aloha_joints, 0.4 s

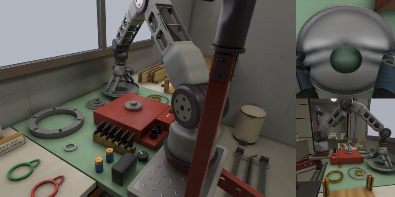R joints 30 44 89 0 47 -120, 842 -317 36, 0 0 -100, 0 100 0, 126, tips 18 -98 129, 18 98 133, -18 99 131, -18 -98 132. Torso joints 356. Base. Camera 182 518 486, 44 -79 -43, -85 -52 6
[0.528, 0.770, 1.548, -0.004, 0.821, -2.095, 1.00, 0.018, -0.098, 0.129, 0.018, 0.098, 0.133, -0.018, 0.099, 0.131, -0.018, -0.098, 0.132, 0.356, 0.000, 0.000, 0.000]

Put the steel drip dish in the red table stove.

[0.515, 0.600, 1.659, -0.004, 0.880, -2.083, 1.00, 0.018, -0.106, 0.122, 0.018, 0.112, 0.113, -0.018, 0.110, 0.120, -0.018, -0.113, 0.118, 0.356, 0.000, 0.000, 0.000]
